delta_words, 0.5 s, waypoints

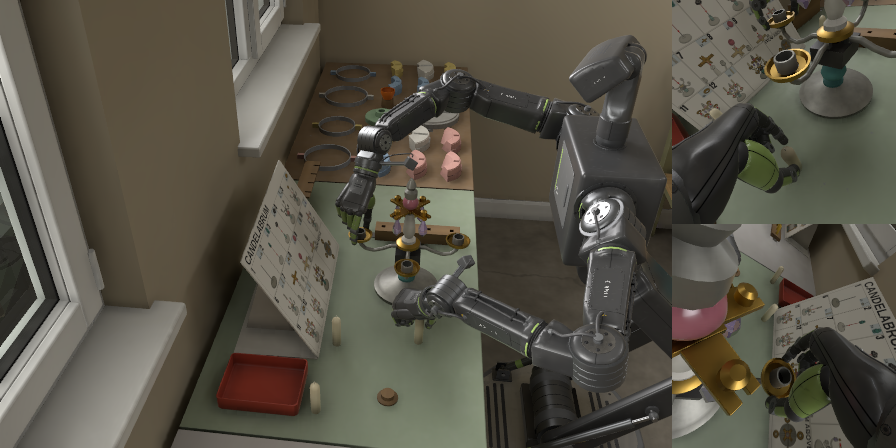R 43 945 1327, -1 100 0, -47 0 -88, 34, tips 15 14 124, 15 79 126, 6 45 63, -10 43 56, -22 42 51. L 168 1036 1119, 21 94 27, 79 0 -62, 18, tips 15 -23 124, 15 -70 126, 6 -43 74, -10 -40 66, -21 -39 60. Base. Camera 1106, -1 57 82, 100 2 0

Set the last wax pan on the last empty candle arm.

R up 10 away 1 tipaway 0 open 6t500495500i500505500m500499501r500500500l500500500 L down 1 close 12t500492500i501511500m500500500r500500500l500500500 B500500500
